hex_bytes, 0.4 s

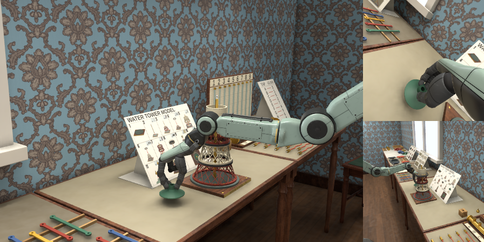R -28 517 1279, 0 100 0, -92 0 40, 16, tips 19 38 148, 31 74 150, 8 73 149, -13 52 68. Base. Camera 1348, 0 22 98, 100 -1 0

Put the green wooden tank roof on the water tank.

699760508800800800FE880080F7F48037F28007F57F27FF800800800800800800
